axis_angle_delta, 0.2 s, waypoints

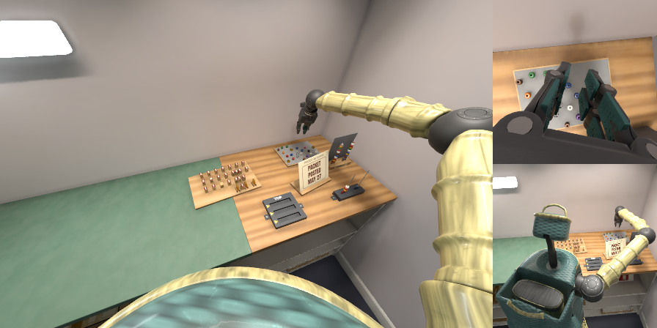R 1025 -193 158, 39 3 -92, 7 -100 0, 24. Base. Camera 133 12 669, 72 10 -68, 14 -99 0

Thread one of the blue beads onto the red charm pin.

position: 0.3 0.0 -4.9; rotation: -0.12 -0.99 -0.11 0.6
base: 0.0 0.0 0.0
